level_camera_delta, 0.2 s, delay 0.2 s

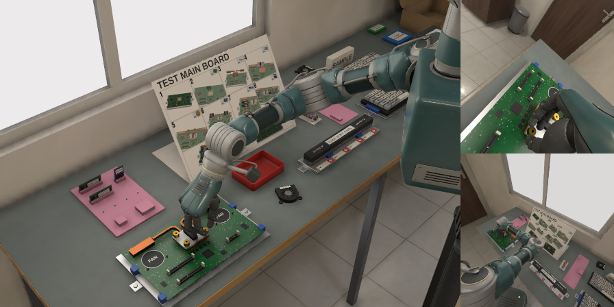R -62 943 894, 6 100 7, -69 9 -72, 12, tips 16 32 124, 23 57 125, 6 60 124, -10 40 58, -22 41 53. Base. Camera 1802, 0 63 78, 100 0 0

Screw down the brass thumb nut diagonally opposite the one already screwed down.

R500504500500409499502t500500500i500503500m500500500r500500502l500500500 B500500500
